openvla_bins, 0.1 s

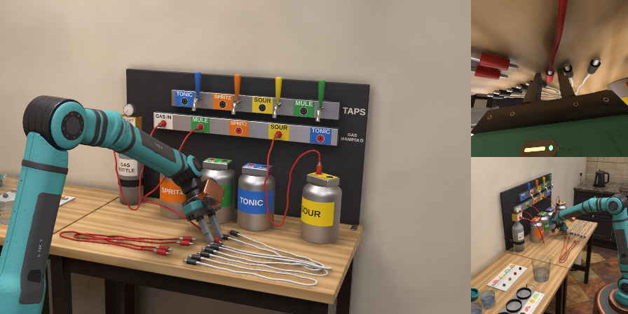R -63 243 1892, 41 90 -17, 66 -17 73, 30. Camera 1493, 3 -97 -24

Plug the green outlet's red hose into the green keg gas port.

128 128 128 128 128 128 1
